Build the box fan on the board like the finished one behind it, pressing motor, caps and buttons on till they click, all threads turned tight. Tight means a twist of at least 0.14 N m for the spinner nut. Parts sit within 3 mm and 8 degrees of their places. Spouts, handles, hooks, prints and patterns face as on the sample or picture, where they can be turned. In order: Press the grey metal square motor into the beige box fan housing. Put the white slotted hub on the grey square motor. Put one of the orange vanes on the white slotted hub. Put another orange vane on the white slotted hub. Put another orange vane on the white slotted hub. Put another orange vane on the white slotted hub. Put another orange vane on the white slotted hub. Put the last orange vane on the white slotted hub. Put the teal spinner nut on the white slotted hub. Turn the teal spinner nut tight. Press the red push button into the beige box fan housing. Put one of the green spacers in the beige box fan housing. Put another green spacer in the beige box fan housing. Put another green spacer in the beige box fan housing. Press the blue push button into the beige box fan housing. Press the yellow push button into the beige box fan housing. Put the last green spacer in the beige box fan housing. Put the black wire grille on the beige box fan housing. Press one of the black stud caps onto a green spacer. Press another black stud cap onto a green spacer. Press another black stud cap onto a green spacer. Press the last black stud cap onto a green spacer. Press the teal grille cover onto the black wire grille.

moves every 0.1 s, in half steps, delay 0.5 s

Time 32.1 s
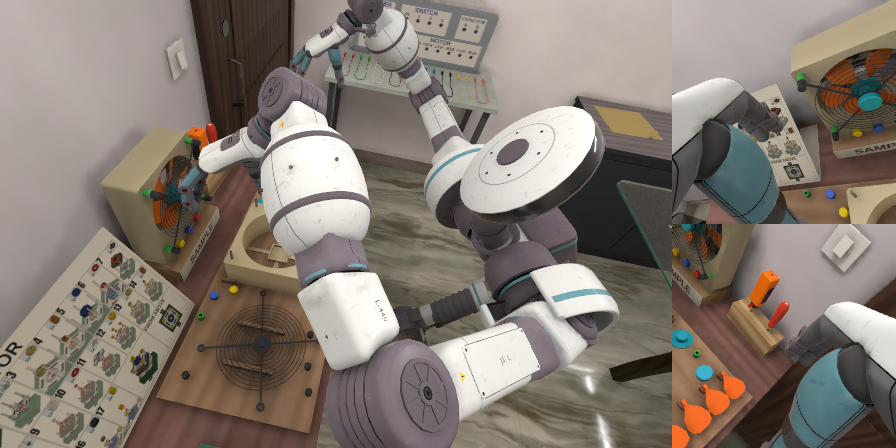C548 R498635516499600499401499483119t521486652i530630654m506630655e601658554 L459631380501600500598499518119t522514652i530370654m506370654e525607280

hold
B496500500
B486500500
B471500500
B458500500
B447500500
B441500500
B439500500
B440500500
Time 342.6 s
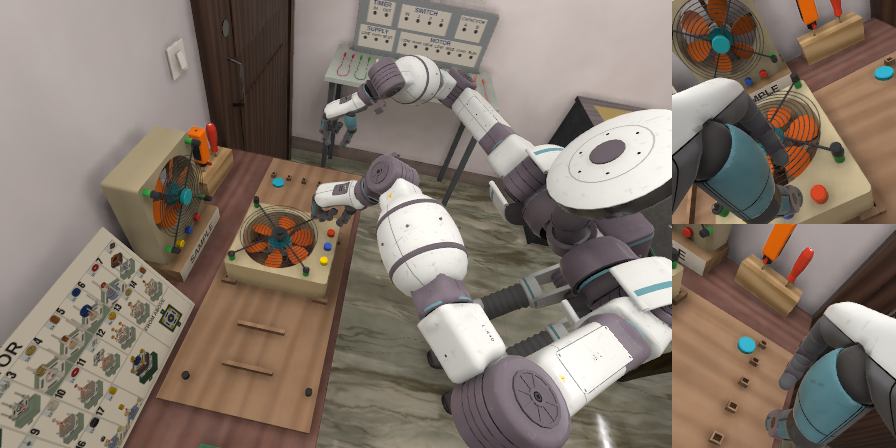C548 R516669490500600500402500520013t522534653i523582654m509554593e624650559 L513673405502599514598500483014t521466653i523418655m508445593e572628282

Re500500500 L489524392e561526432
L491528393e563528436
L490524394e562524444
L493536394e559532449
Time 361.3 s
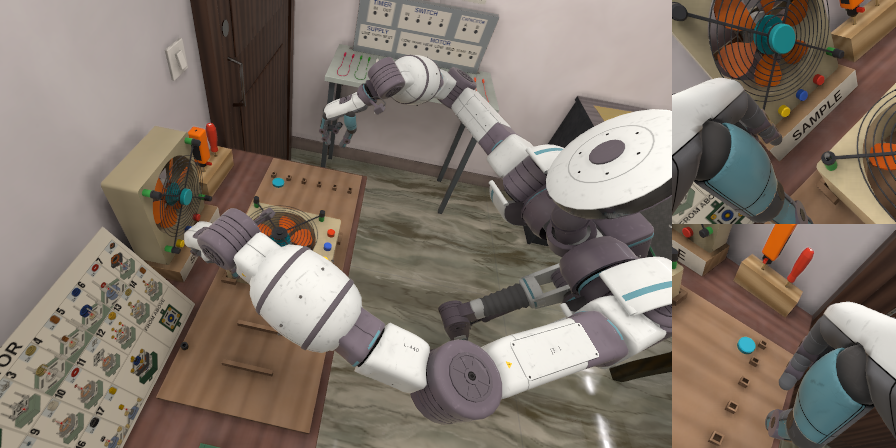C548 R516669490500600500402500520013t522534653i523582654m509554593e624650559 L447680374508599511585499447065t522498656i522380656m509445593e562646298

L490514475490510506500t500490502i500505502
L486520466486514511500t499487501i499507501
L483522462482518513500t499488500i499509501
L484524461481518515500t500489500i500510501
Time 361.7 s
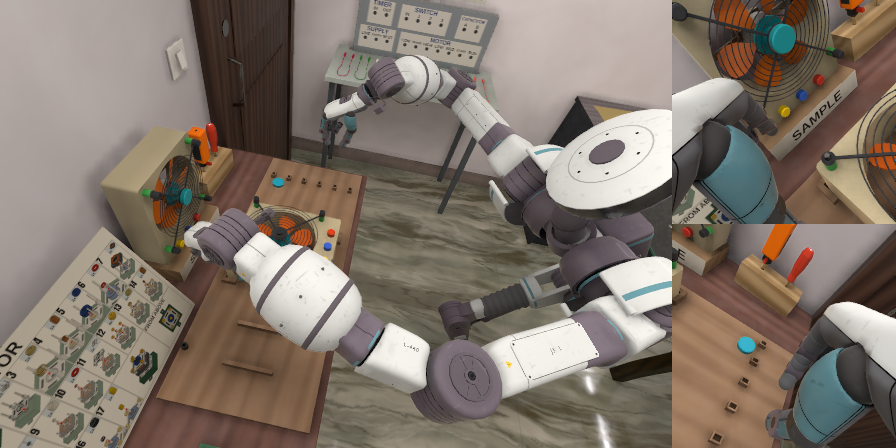C548 R516669491500600500402500520013t522534653i523582654m509554593e624650559 L447680374508599511585499447085t522514652i522370653m509445593e562646298

L485524463481518515500t500489500i500510500
L487522464483520516500t500491499i500511500
L487522464483520516500t501490493i500511500
L487522464483518516500t502489485i500511494e507504481
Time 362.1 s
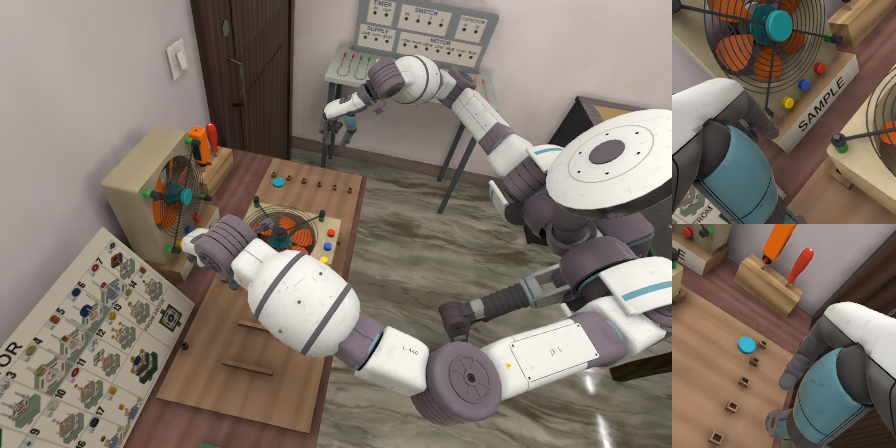C548 R516669491500600500402500520013t522534653i523582654m509554593e624650559 L445683368502600503581500441070t522502653i521377654m509445593e562647298

L487522467484518519500t502490482i501510488
L489520468486518520500t501494487i502509484
L488522465486518520500t501494494i503508487
L488524465487520518500t500494498i502509492
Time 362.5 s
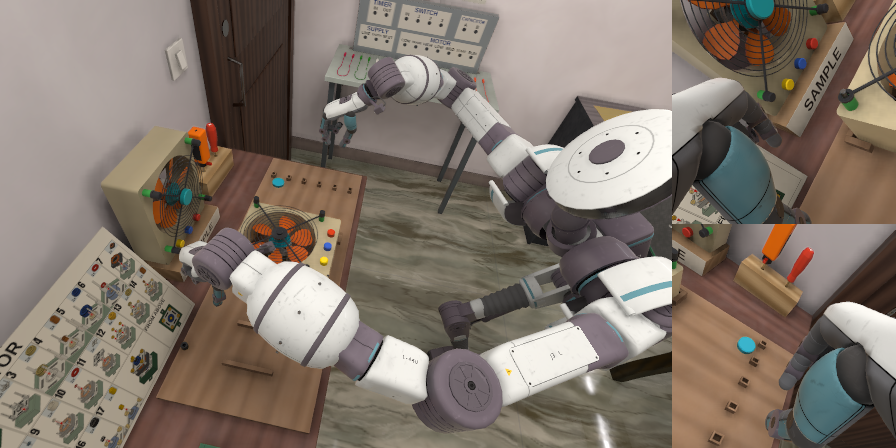C548 R516669491500600500402500520013t522534653i523582654m509554593e624650559 L441688360490599490571500430050t521489653i521391655m509445593e563649296

L488526465488520519500i502510497
L488526465488518521500t500496499i500503499
L488526465489518521500t500495500i500503500
L487530462489518521500t500502500i500503500
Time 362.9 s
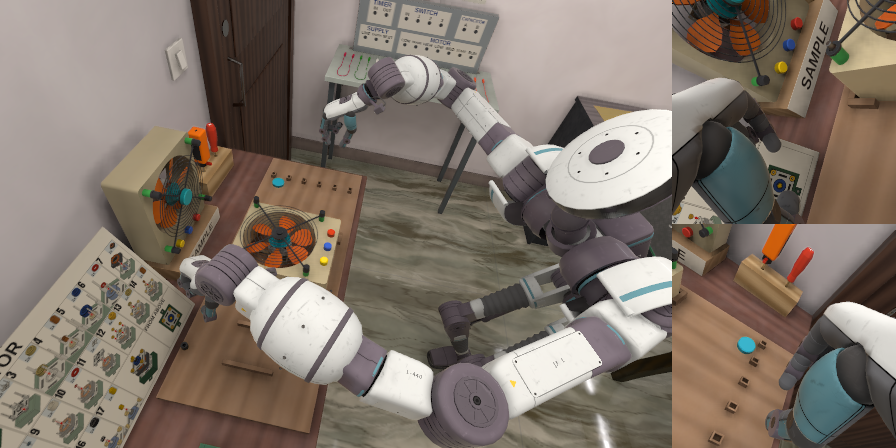C548 R516669491500600500402500520013t522534653i523582654m509554593e624650559 L438692352475595481561500421031t524477634i523405640m509445593e565651290

L486532462489518521500t501501500i501506499m500500498e517526470
L487536462492518521500t501500500i500501500m500501500e520528470
L490536470494516517500t500501500
L496536482497510510500t500497499i500501499m500500499
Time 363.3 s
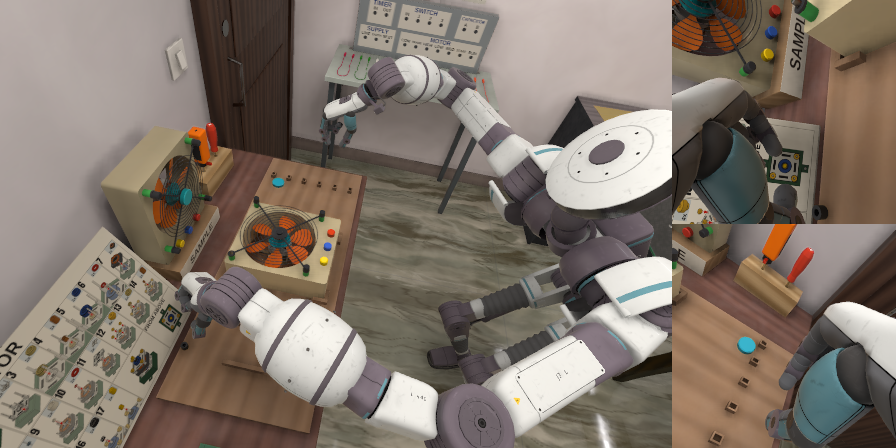C548 R516669491500600500402500520013t522534653i523582654m509554593e624650559 L434698344459588476549500413021t524471633i525414635m509445593e567656284

L498528495t500499500i500499500m500499500
L500516500499500502500t500499500i500501500
Lt500498501i500498501m500500501
hold
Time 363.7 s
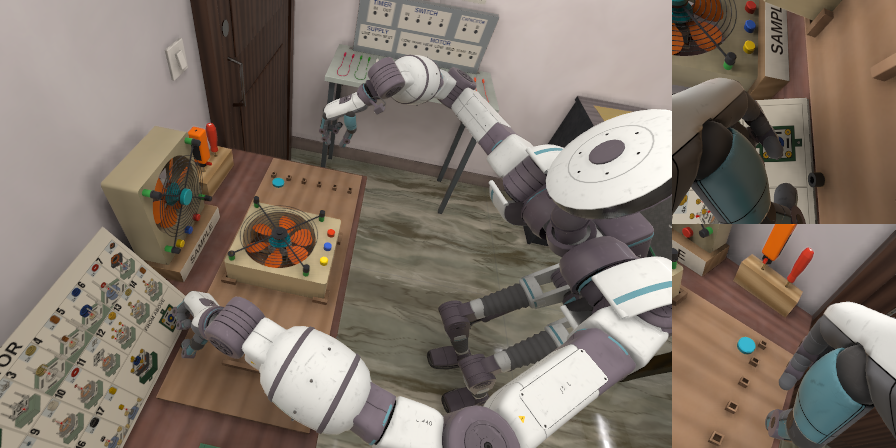C548 R516669491500600500402500520013t522534653i523582654m509554593e624650559 L431704336443579477537500407018t525470633i526418635m509446592e571662278

Li500499500
L500502500
L503510499
L503520499
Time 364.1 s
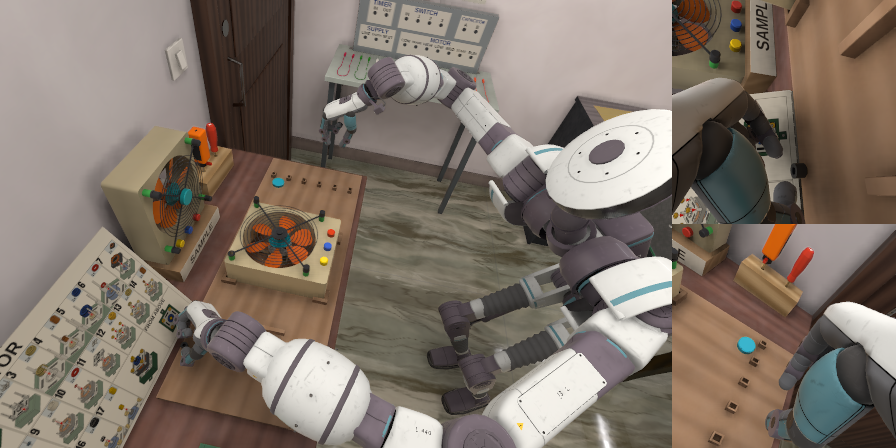C548 R516669491500600500402500520013t522534653i523582654m509554593e624650559 L430709335439577478534500406017t525469633i526417635m509445592e573667276

L503524499
L500524500
L500516500
hold
hold
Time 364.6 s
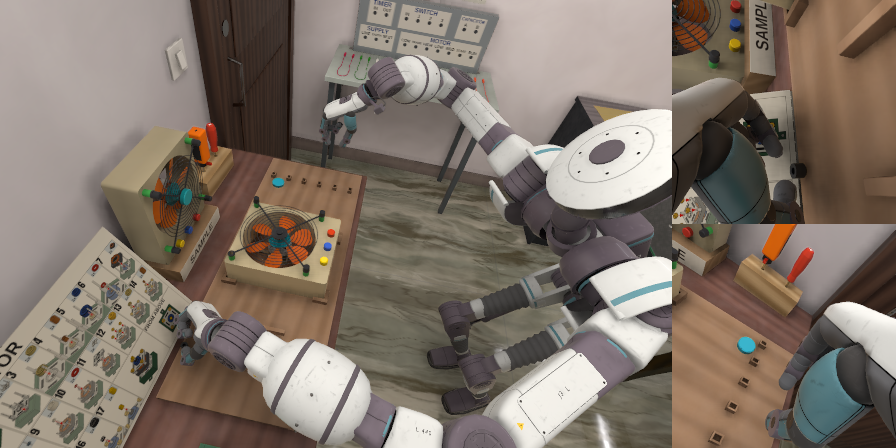C548 R516669491500600500402500520013t522534653i523582654m509554593e624650559 L431710335440577478534500406016t525467634i526416635m509446593e573667276

Lt500499499i500501500
Lt499496499i500505500
hold
Lt500496500i501505500
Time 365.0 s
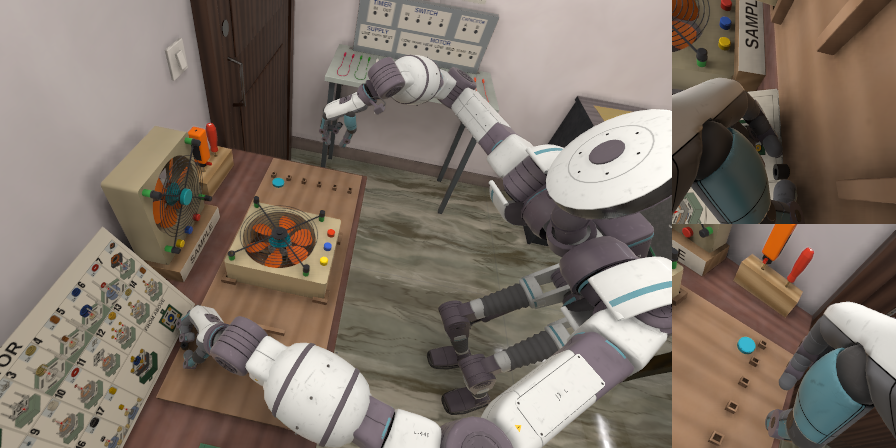C548 R516669491500600500402500520013t522534653i523582654m509554593e624650559 L431715335440577478534500406016t524467634i526416635m509446593e573670276

Li500505500
Li500505500
Lt500498500i500505500
Lt500498500i501505500
Lt500497500i501505500
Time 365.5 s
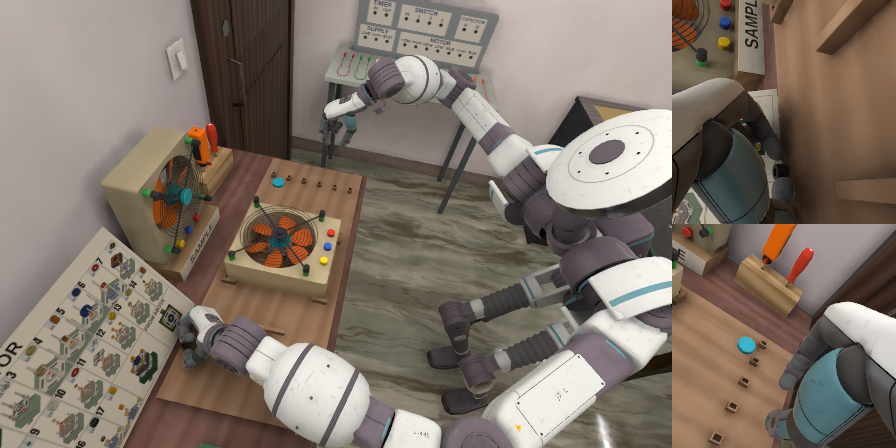C548 R516669491500600500402500520013t522534653i523582654m509554593e624650559 L431715335440577478534500406010t524464633i526421635m509446593e573670276

Lt500496500i501505500
Lt500496500i500505500
Lt500499499i500501499
Lt501497498i501503498m500500497
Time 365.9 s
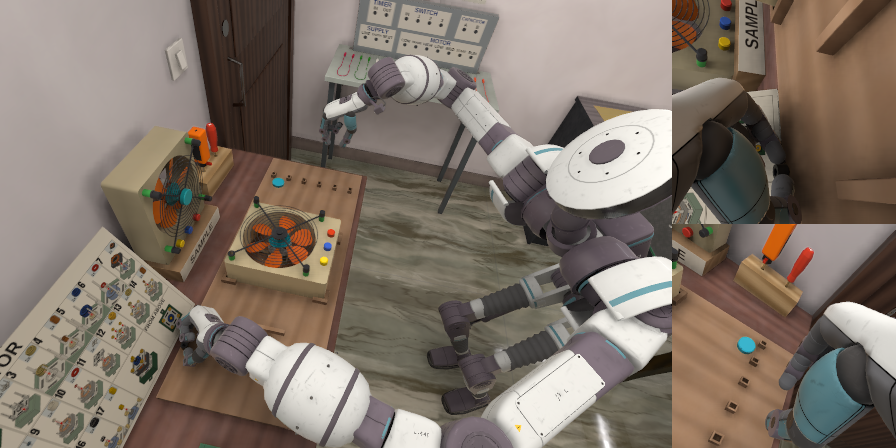C548 R516669491500600500402500520013t522534653i523582654m509554593e624650559 L431714335440577478534500406005t524461633i527426635m509446593e573669276

Lt501495497i501505496m500501496
hold
Lt501494498i501507497m500500496
Lm500500496
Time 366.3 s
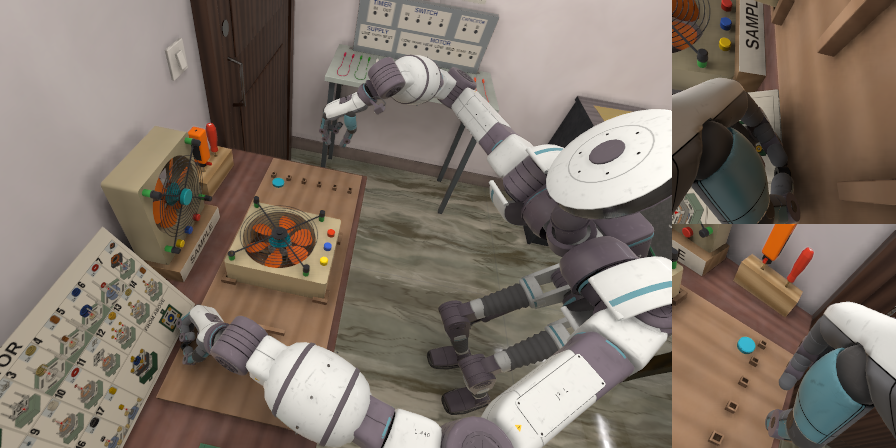C548 R516669491500600500402500520013t522534653i523582654m509554593e624650559 L431714335440577478534500406001t524459634i527430636m509446593e573669276

Lm500500496
Li501506497m500500496
hold
Lm500500496
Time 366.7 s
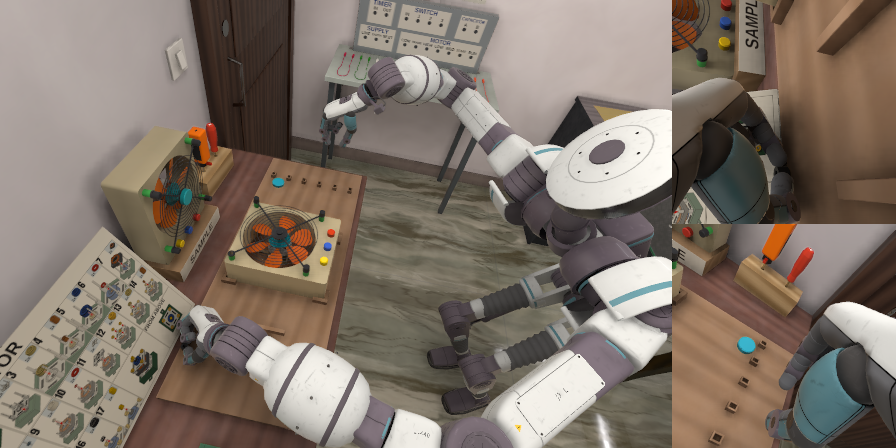C548 R516669491500600500402500520013t522534653i523582654m509554593e624650559 L431714335440577478534500406001t524459633i527429635m509446589e573669276

hold
Lm500499497
hold
L500496500
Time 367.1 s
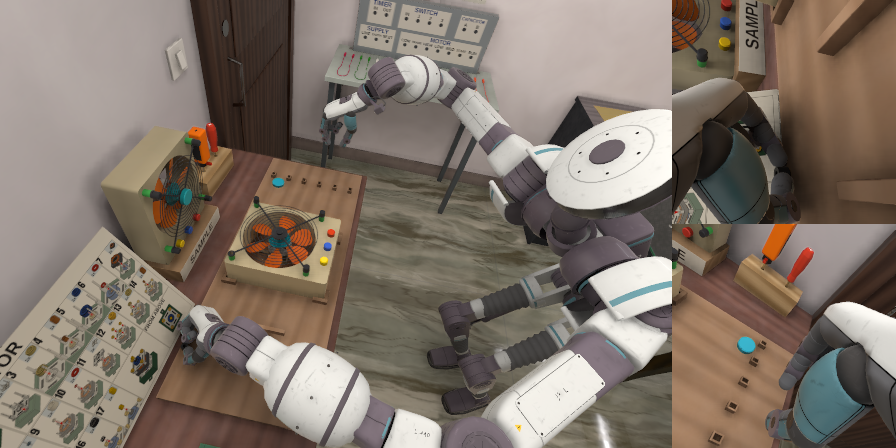C548 R516669491500600500402500520013t522534653i523582654m509554593e624650559 L431714335440577478534500406001t524459633i527430636m509446584e573669276

L501492498501500498500
L500486496503496495500t500495498m500499499
L502484492504492487500t500496499i501504498m500499500
L507488490508486479500t500497499i501503498m500500502
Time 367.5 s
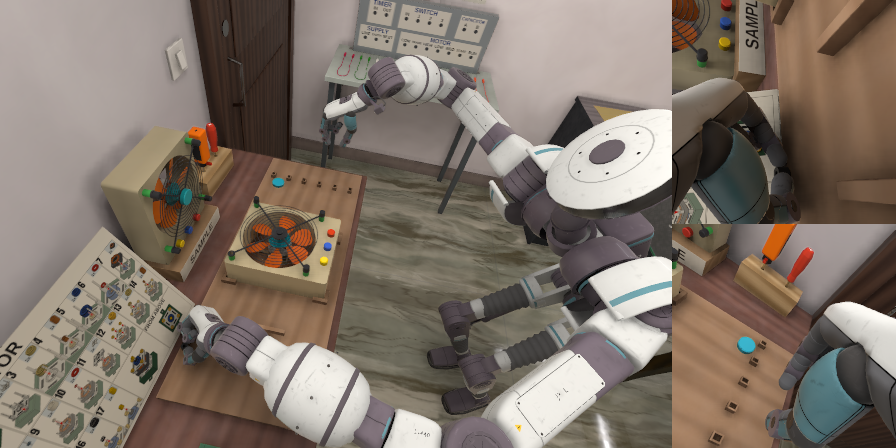C548 R516669491500600500402500520013t522534653i523582654m509554593e624650559 L431714335440577478534500406001t524459633i527430636m509445580e573669276

L510494485511482474500m500501503
L511498479514480471500m500501503e492476512
L515498474514480471500e494480508
L518500469514480471500e495488506
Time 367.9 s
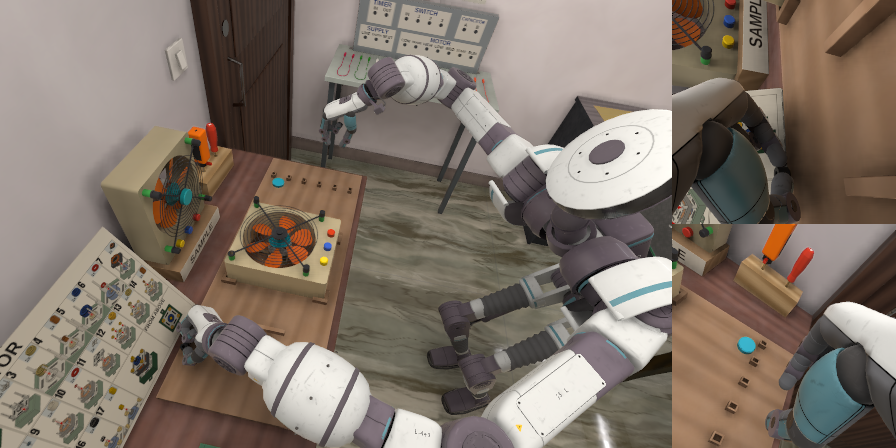C548 R516669490500600500402500520013t522534653i523582654m509554593e624650559 L431713334442579478536500407002t524459633i527430636m509444579e573669276

L520498470516480472500
L518498469518480473500
L518500469520480474500
L518502469520480474500
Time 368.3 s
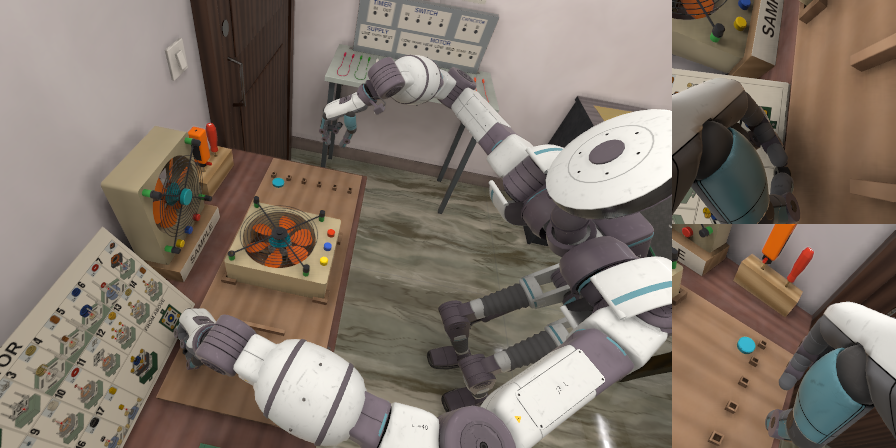C548 R516669491500600500402500520013t522534653i523582654m509554593e624650559 L435712330461590479548501412002t524459633i528430636m509445582e571664279

L517502470520480474500
L514500476521480475500
L510500480522480478500
L505502485522480478500
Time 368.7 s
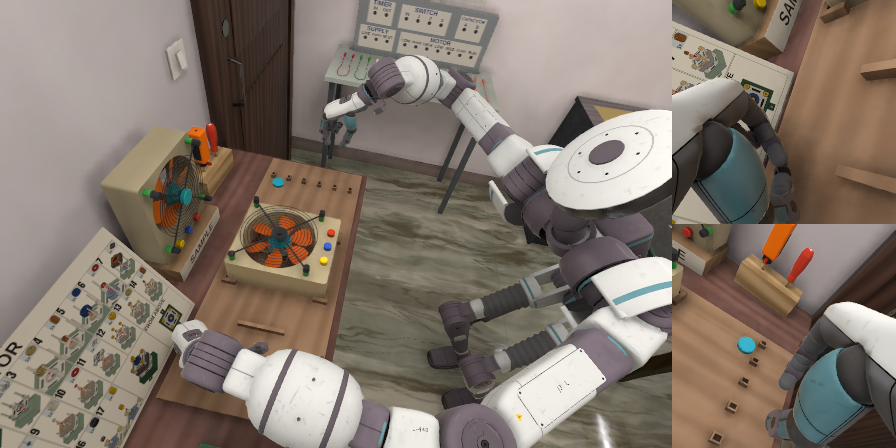C548 R516669491500600500402500520013t522534653i523582654m509554593e624650559 L440712324483598487561500420002t524459633i528430636m509445582e570663279

L503504490524480479500
L501504494523480480500
L498504495525480481500
L497502496527480482500
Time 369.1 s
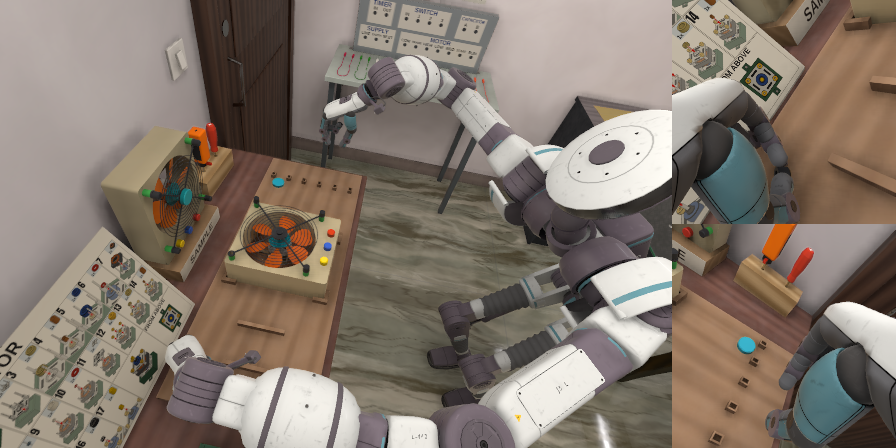C548 R516669491500600500402500520013t522534653i523582654m509554593e624650559 L444712319502600502572500430002t524459633i528430636m509445582e570663280

L499502497527480482500
L500502496526480484500
L500504496527480487500
L501506494527480487500e504518491
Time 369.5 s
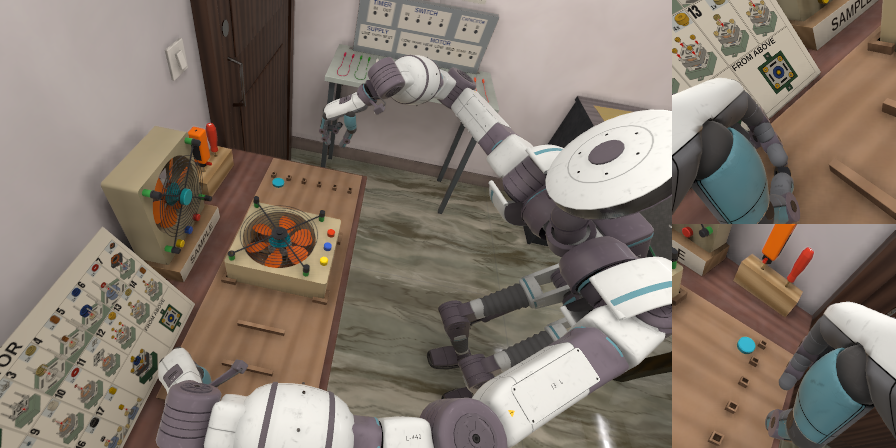C548 R516669491500600500402500520013t522534653i523582654m509554593e624650559 L445712318515597521582500442002t524459633i528430636m509445582e569665283

L501504494529480487500
L500504496530480488500
L502508496530480490500m500500501
L501504498526484493500t501497499
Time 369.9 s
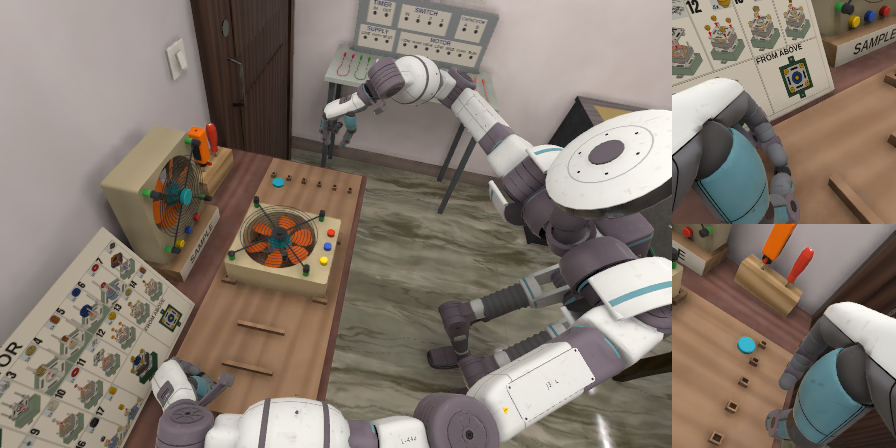C548 R516669491500600500402500520013t522534653i523582654m509554593e624650559 L445712318522588543589500455002t524459633i528430636m509445582e567668286

L502504496518488496500
L500500500510494498500
hold
hold
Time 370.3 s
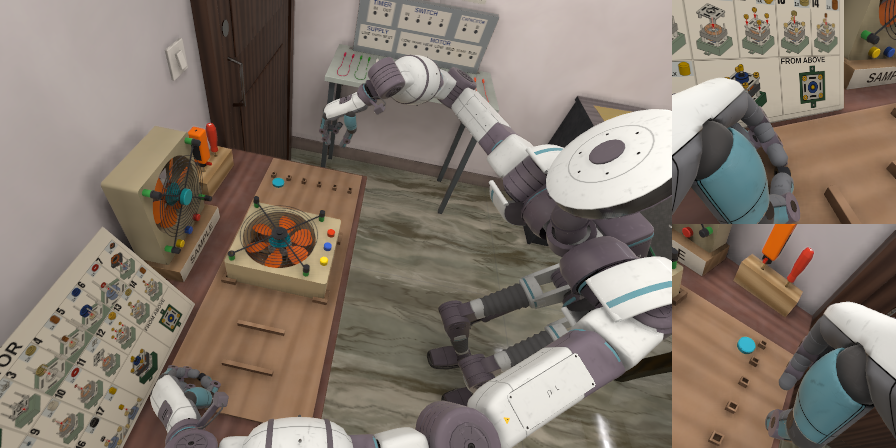C548 R516669491500600500402500520013t522534653i523582654m509554593e624650559 L445713318521574564595500469002t524459633i528430636m509445583e570673283

hold
hold
L501504498
L500506500
